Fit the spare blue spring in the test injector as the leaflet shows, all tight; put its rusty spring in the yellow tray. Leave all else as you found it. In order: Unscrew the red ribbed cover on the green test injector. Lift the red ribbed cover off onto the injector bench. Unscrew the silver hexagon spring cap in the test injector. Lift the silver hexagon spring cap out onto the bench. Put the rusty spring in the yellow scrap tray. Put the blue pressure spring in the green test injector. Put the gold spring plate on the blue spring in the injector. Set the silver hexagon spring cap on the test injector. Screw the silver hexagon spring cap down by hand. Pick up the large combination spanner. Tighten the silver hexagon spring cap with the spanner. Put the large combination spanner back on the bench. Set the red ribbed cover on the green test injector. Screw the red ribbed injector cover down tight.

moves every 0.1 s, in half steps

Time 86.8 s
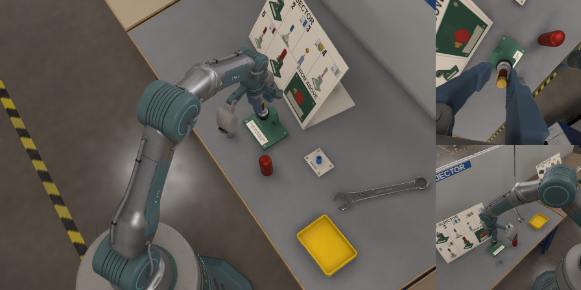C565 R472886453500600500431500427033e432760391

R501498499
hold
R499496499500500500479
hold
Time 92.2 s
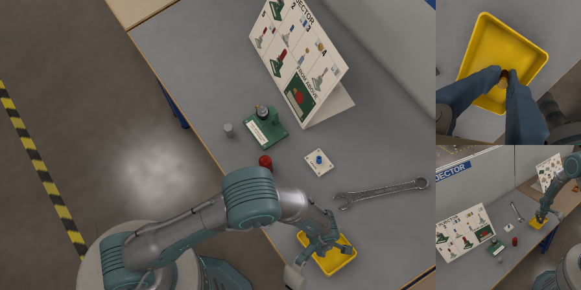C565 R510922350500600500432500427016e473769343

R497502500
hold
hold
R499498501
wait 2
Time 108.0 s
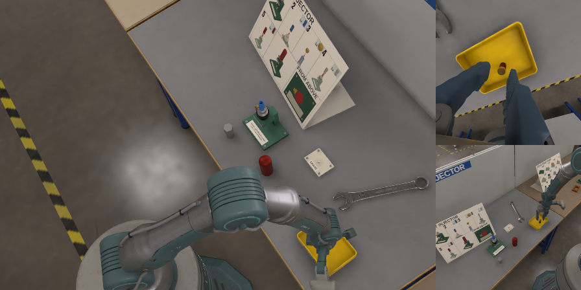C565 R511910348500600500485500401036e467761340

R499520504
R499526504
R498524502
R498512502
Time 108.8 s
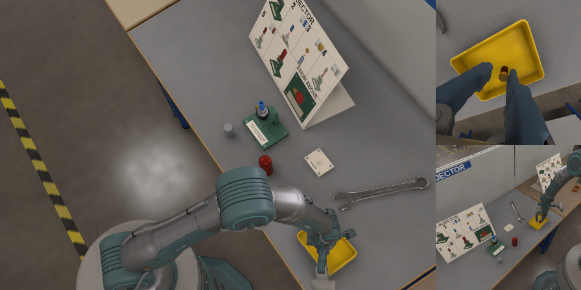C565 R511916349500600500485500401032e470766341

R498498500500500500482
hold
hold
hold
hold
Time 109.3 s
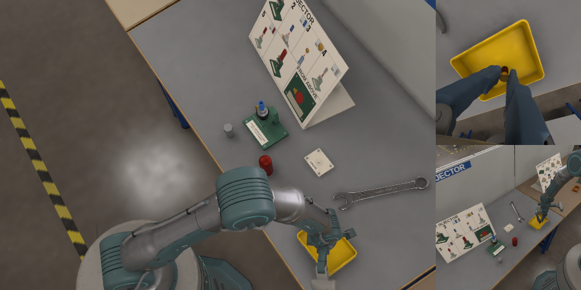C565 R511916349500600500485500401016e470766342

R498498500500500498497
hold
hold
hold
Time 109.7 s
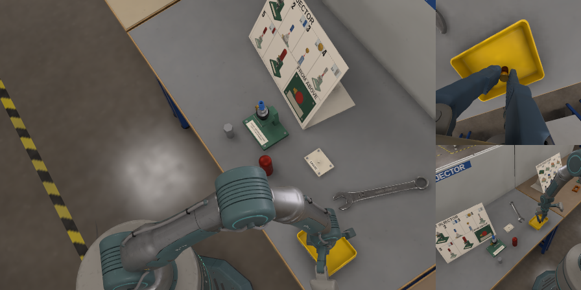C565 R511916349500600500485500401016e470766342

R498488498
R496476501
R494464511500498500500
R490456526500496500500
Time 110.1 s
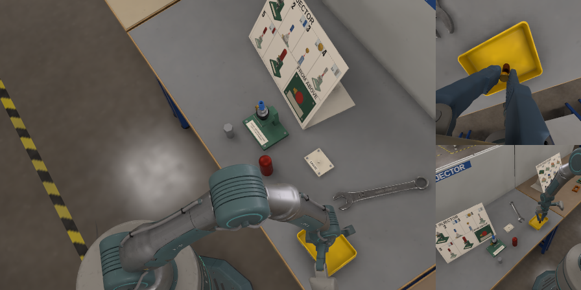C565 R511911351500600500486500401016e467762342

R484452543500492500500
R478454560500488500500
R471456574500484500500
R466456586500482502500
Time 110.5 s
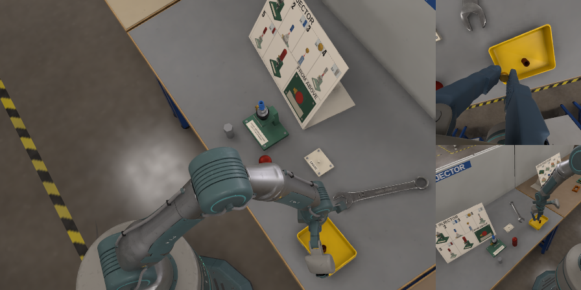C565 R506902364501600500495500400016e459756348

R464456596500480502500
R463458605500480500500
R460458609500478500500
R458458612502478500500
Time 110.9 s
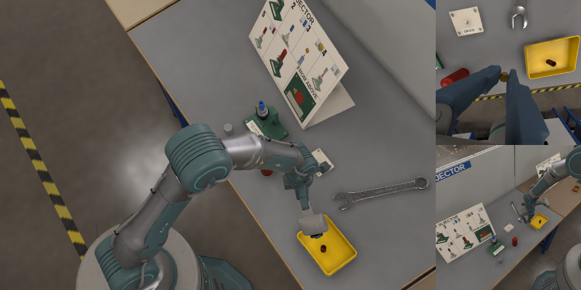C565 R498893387501600499511499401016e449751359

R456458614502478502500
R458458613502476502500
R459458612502476502500
R459458614502478500500
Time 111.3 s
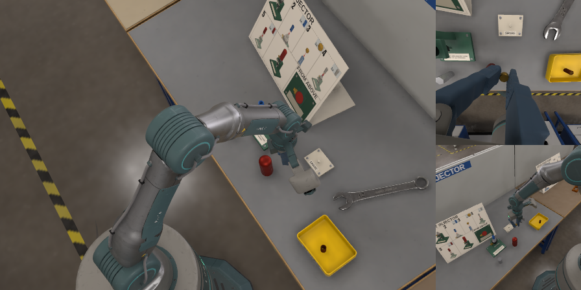C565 R489884412500600499528499404016e440750368

R460458613504478501500
R460458611504478501500
R460462607502478501500
R461468603502480501500
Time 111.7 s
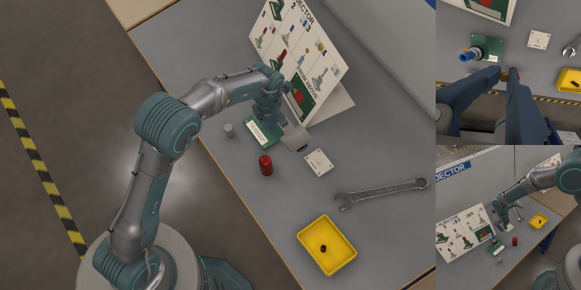C565 R481876436501600499544499410016e434751378

R465478594502480501500
R469490583502482501500
R479506557502488501500
R488518530502494501500
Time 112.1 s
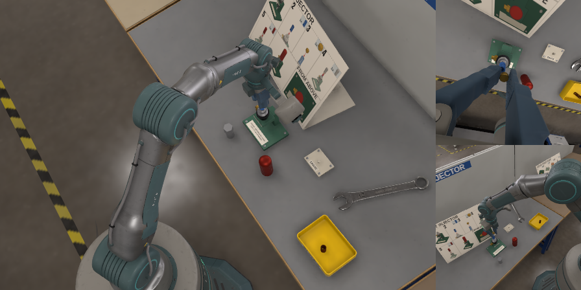C565 R475876452500600499553499415016e431756386

R496512510
R497502501
hold
hold
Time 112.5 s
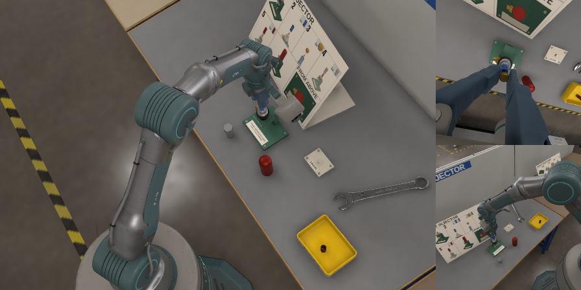C565 R475877453500600499554499416016e431758388

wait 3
R499496494
R500496493
hold
hold
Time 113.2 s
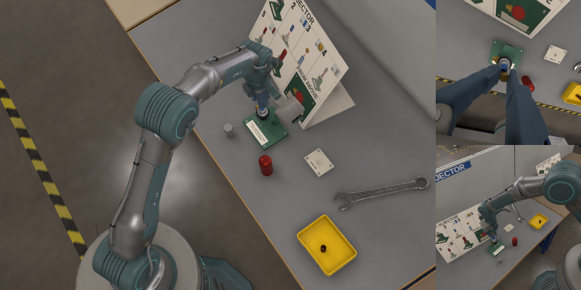C565 R475877453500600499554500416016e431757388

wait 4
R498500499
R498502499
R497506498
R497506498
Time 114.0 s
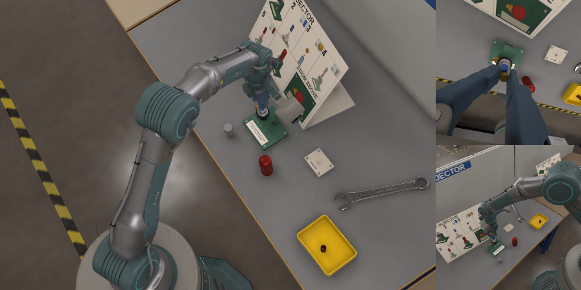C565 R475878453500600499554500416016e432758388

R497504501
R497502501
R496500500
R497500498503500499500
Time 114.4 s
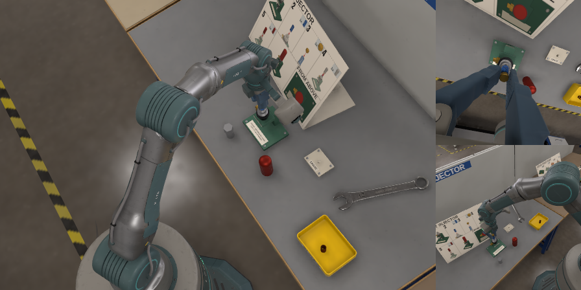C565 R475880453500600499554500416016e432759389

R499502497
hold
R499504497
R498504499500500500500
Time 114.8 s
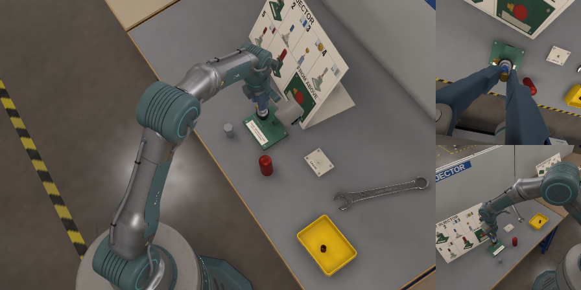C565 R475881453500600501554500416016e432759389

R499496497
hold
hold
hold
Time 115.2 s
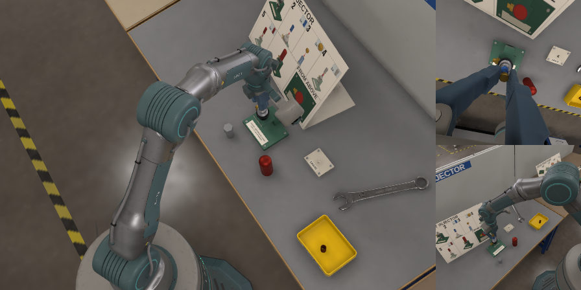C565 R475881453500600500554500416016e432759389

hold
hold
R497498498500500500516
hold
hold
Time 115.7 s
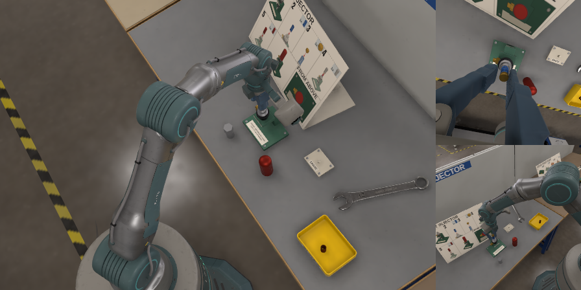C565 R475881453500600500554500416031e432759389

R499496497
hold
R500482496
R500462493
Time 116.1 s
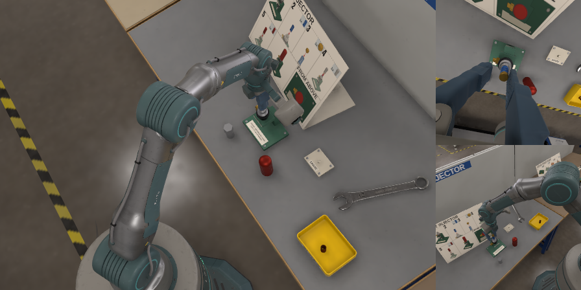C565 R475880453500600500554500416032e432758388

R479464489500524500500
R443488485500562500511
R416524484500590500500
R402554483500604500500
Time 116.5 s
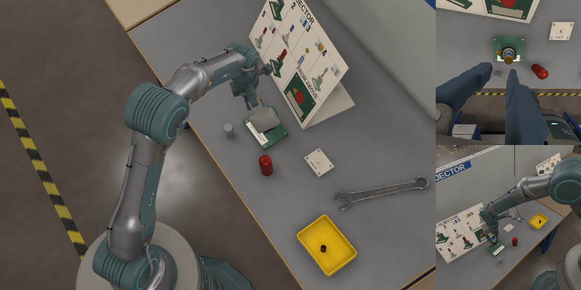C565 R464878451501600500516500401036e426753386

R403574484500604502500
R409582486500598502500
R425584487500582502500
R441582491501562502500
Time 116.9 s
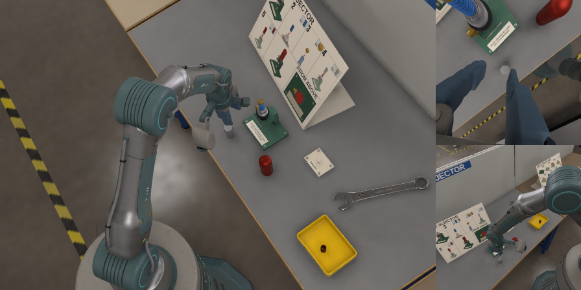C565 R446895448501600500447500415043e420757393

R464570494501540502500
R484550495501518502500
R493528495501504501500
hold
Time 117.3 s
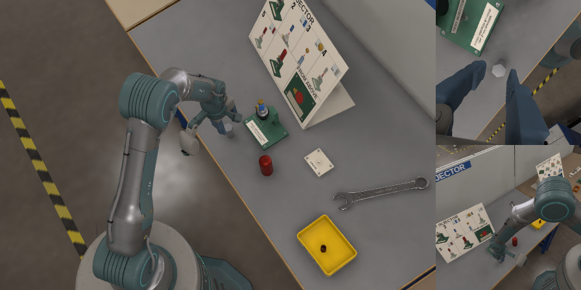C565 R441907447500600500432500427043e420763399

R499500499
hold
hold
hold
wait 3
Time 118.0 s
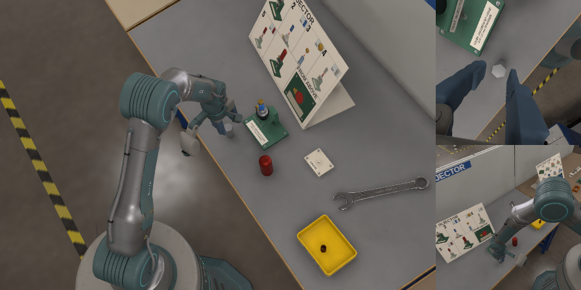C565 R441908448500600500432500427043e420763399

R501514499500502500496
R503532500
R501540501
R501536501
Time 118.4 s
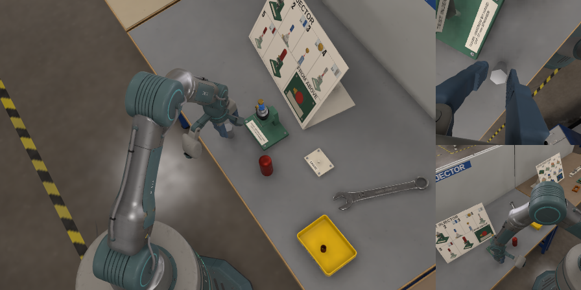C565 R441915448500600500431500427039e422767402

R501520501
R503504500
hold
hold
R499498499500500500478
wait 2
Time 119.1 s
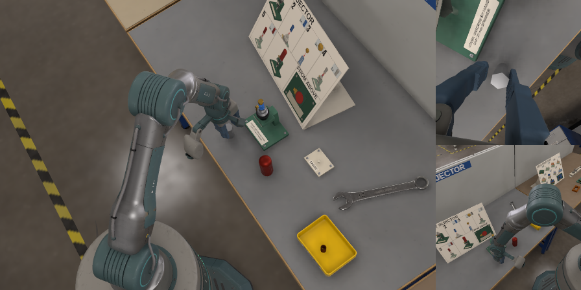C565 R442917449500600500431500427039e423770404

hold
hold
hold
hold
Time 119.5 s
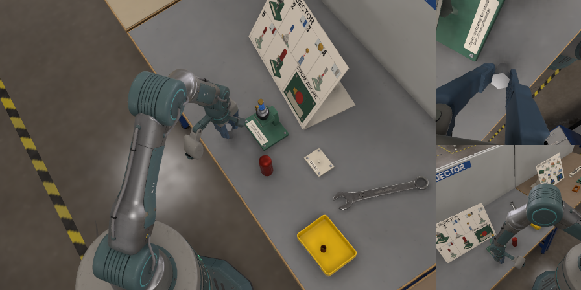C565 R442917449500600500431500427026e423770404

hold
R499490499
R499478499
R500454497500496500500
R506432497500490500500
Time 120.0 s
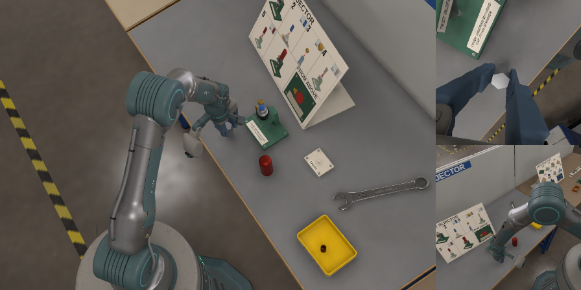C565 R442912449500600500432500426026e422767402

R516412496500478500500
R526402496500466500500
R537396499500454500500
R546394501500444500500
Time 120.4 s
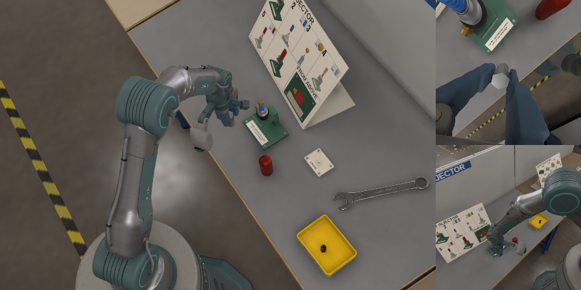C565 R447893449499600500452500412026e421756391

R556394502499432498500
R561396502501422497500
R569406506501412498500
R575422508500406498500
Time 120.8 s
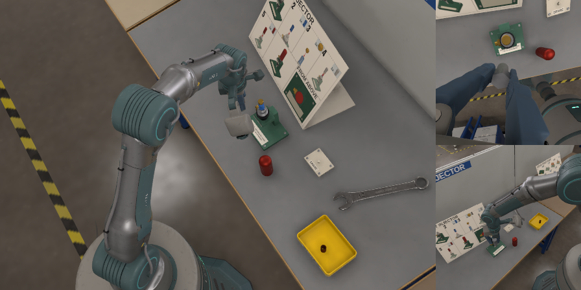C565 R461871450499600501509501400026e423749383

R576446509498404498500
R570470509501410498500
R547496508501438498500
R522516504501468498500
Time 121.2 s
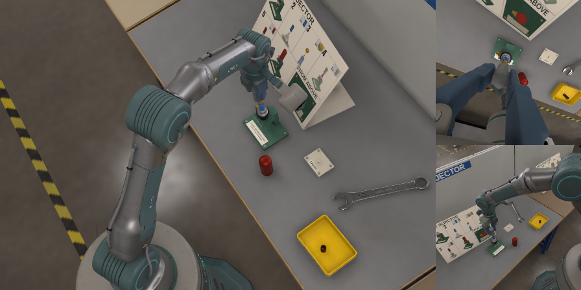C565 R475864452499600499565500424026e429753383

R506514500501488498500
hold
hold
hold
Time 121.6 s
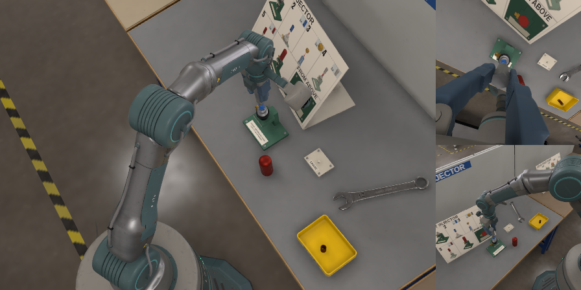C565 R476867452500600500569500428026e430754384

hold
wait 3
R497498497
R497504497
R497508497
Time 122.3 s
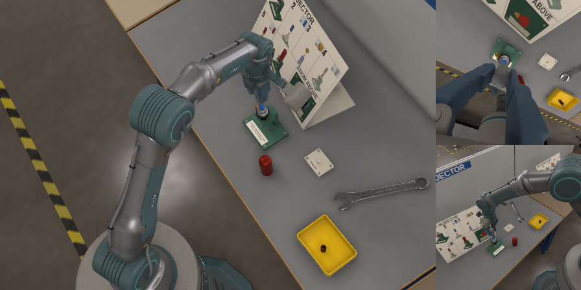C565 R476868452500600500569500428026e430754384

R499508499
R499506499501500499500
R499506499
R499506496
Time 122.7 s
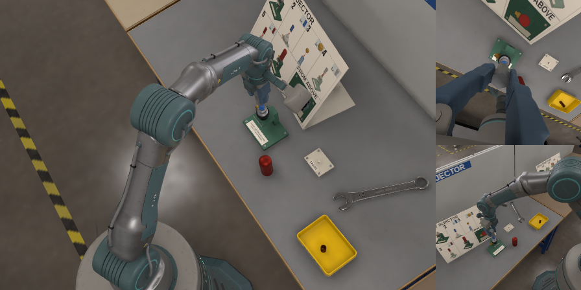C565 R476870453500600500569500428026e430755385

R499506496
R500508497
R499508499
R499508499
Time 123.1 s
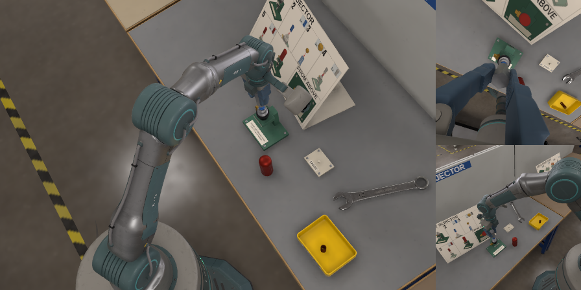C565 R476873453500600500569500428026e431756386

R497506497
R499508496
R499508496
R500508497
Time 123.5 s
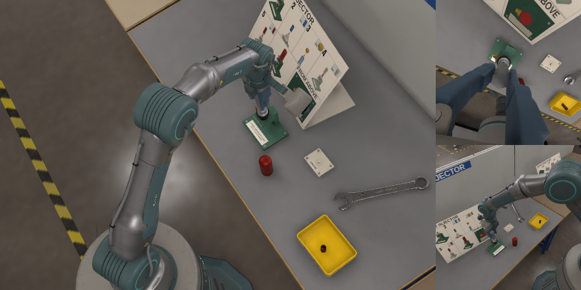C565 R476875452500600500569500428026e431756387

R499506499
R499506499
R497508497
R499508496
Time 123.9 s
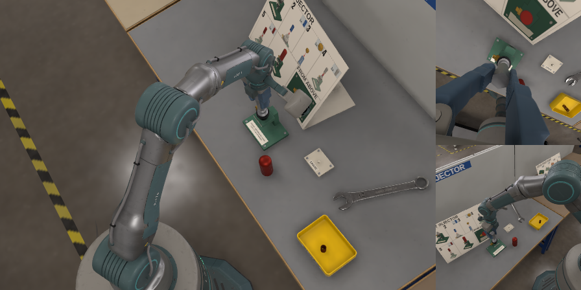C565 R476878453500600500569500428026e432757387

R500506497
R499506499
R497504497
R497502497
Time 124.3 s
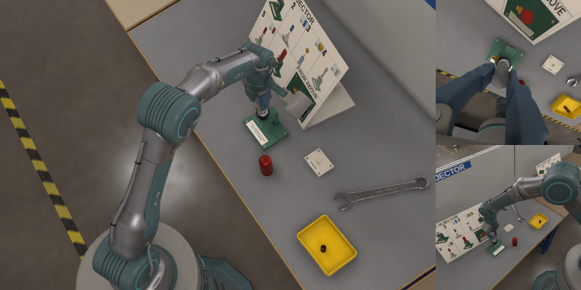C565 R476880453500600500569500428026e432758388

R500500497
R500500497
R500502497
R497504497
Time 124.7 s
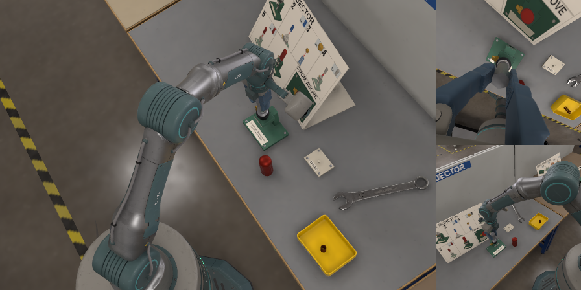C565 R476881453500600500569500428026e432759389

R497506497
R499508499
R497506497
R499496499
hold
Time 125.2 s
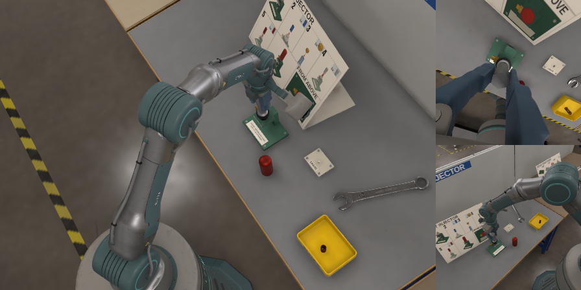C565 R476881453500600500569500428026e433759389

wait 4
R497498497
R497498497500504500500
R496498496500520500500
R494498494500544500500
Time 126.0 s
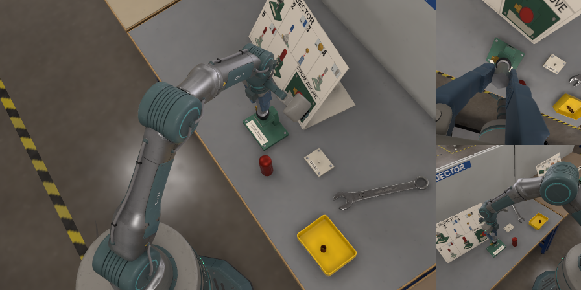C565 R476881452500600500565500424026e433759389

R490498494502574501500
R487498494502598501500
R486498496502608501500
R486498499501610502500
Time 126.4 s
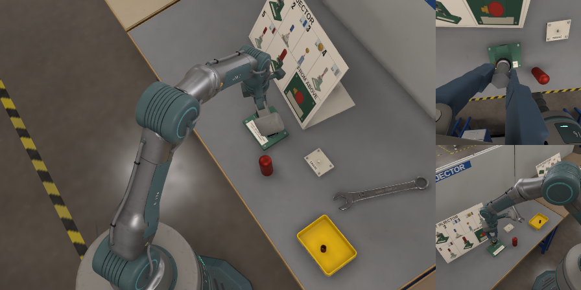C565 R474882452501600500513500401026e431758388

R486498502502610502500
R486498503502610502500
R487498505503610501500
R490498507503610501500
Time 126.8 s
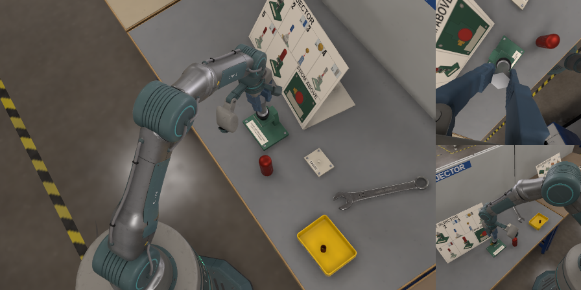C565 R471882453501600499427500432026e430758389

R492498509504610501500
R494498510503610502500
R499498510504610501500
R501498510504610501500
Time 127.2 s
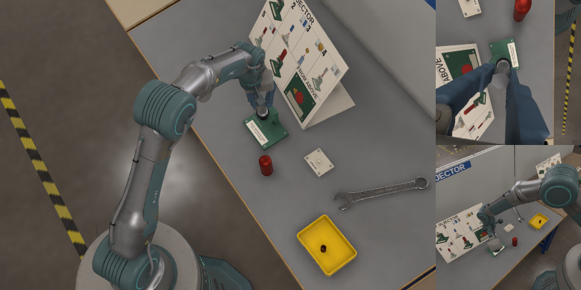C565 R470882455500600499400500508026e430759391

R503498510504610500500
R505498509504610499500
R508498507504610500500
R510498505504610499500
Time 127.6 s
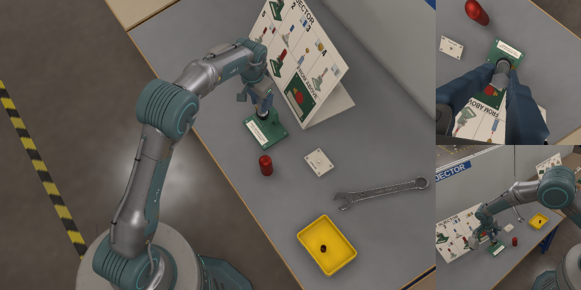C565 R472882458499600499440500580026e431761392

R510498503504610498500
R512498499503610499500
R511498496502610499500
R510498494502610498500
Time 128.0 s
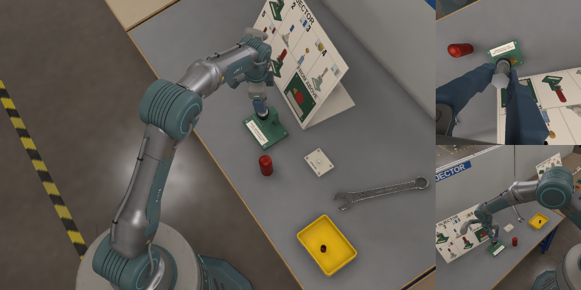C565 R474882458499600499519501598026e432762392

R511498492502610498500
R509498490501610497500
R506498488501610497500
R505498486501610499500
